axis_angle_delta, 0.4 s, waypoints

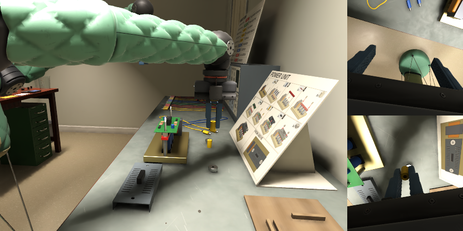R 930 -72 927, 0 0 -100, 100 -5 0, 15. L 672 310 1091, 0 1 -100, 0 -100 -1, 110. Camera 841 -711 1107, -4 97 -24, 100 4 1

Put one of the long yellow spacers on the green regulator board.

right position: -5.6 0.0 6.3; gripper: 0.0
left position: 0.0 0.0 0.0; rotation: 0.73 -0.68 -0.07 0.1
